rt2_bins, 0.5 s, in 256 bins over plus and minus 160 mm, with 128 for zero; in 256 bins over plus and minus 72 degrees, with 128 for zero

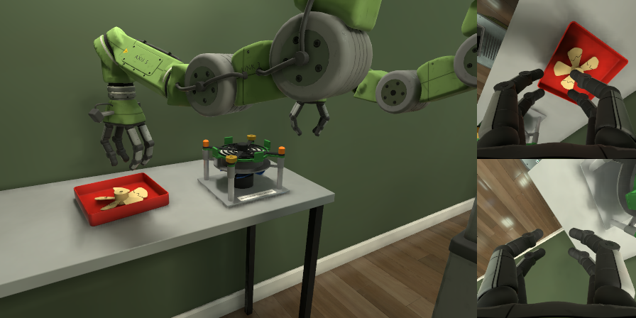R 490 -207 980, 0 0 -100, 60 80 0, 40, tips 18 -28 147, 18 28 146, -18 28 147, -18 -28 147. L 550 345 960, 0 0 -100, 86 51 0, 40, tips 19 28 147, 18 -28 147, -18 -28 147, -18 28 147. Base. Camera -171 519 1205, 78 -54 -32, -56 -83 2

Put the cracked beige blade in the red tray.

1 128 128 128 128 128 128 174 128 128 128 128 128 128 128 128 128 128 128 128 128 128 128 128 128 128 173 128 128 128 128 128 128 128 128 128 128 128 128 128 128 128
